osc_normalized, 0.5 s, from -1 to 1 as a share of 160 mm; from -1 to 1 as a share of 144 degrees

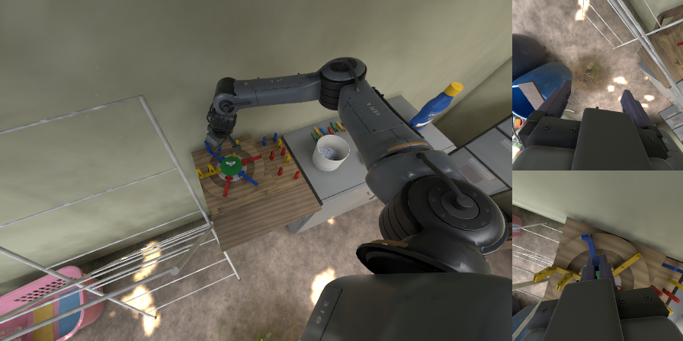R 596 -348 185, 34 -1 -94, -3 -100 0, 11. L 320 250 554, 0 0 -100, 0 -100 0, 94. Base. Head -55 62. Camera 197 -53 836, 27 -39 -88, -82 -58 0

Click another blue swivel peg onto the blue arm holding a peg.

[0.022, 0.000, -0.017, 0.001, 0.002, -0.003, 1.00, 0.000, 0.000, 0.000, 0.000, 0.000, 0.000, -1.00, 0.000, 0.000, 0.000, 0.000, 0.000]
